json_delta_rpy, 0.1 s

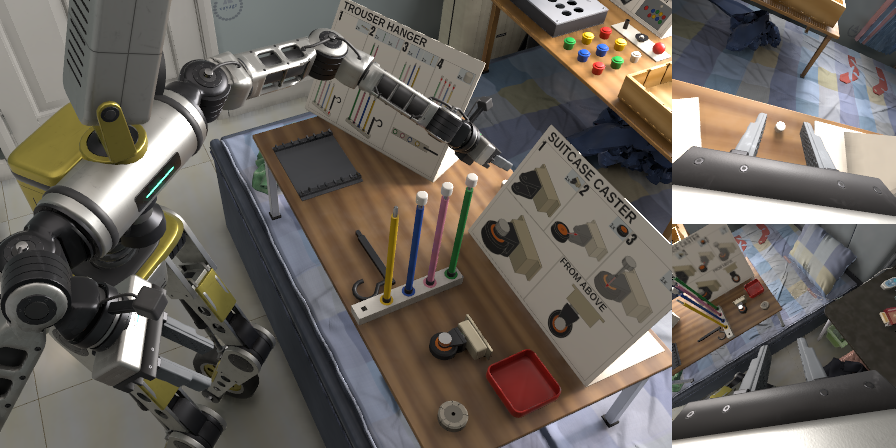R 376 -278 760, 57 30 -77, 48 -88 1, 38. L 556 604 394, 56 49 -67, 74 -66 13, 48. Base. Camera 681 -559 1455, -27 59 -76, 91 42 0

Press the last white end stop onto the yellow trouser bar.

{"left": {"position": {"x": 4.9, "y": 0.6, "z": -5.5}, "rotation": {"roll": 1.5, "pitch": 1.2, "yaw": -2.7}}}
